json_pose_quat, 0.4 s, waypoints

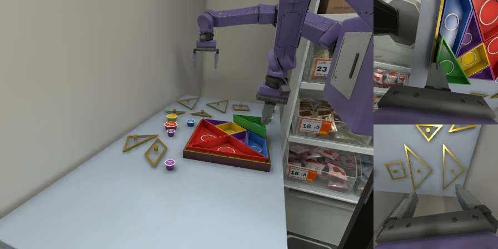R 620 -380 202, 0 0 -100, 96 27 0, 94. L 301 -60 77, 9 1 -100, 99 9 9, 2. Base. Camera 320 675 355, 32 -86 -40, -93 -36 1
{"right": {"position": [0.620, -0.380, 0.202], "rotation": [0.001, -0.605, -0.796, 0.002], "gripper": 0.094}, "left": {"position": [0.301, -0.060, 0.077], "rotation": [0.030, 0.672, 0.739, 0.032], "gripper": 0.002}, "base": [0.000, 0.000, 0.000]}

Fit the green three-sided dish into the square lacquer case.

{"right": {"position": [0.620, -0.380, 0.201]}, "left": {"position": [0.301, -0.061, 0.046], "rotation": [0.034, 0.672, 0.739, 0.035], "gripper": 0.000}}
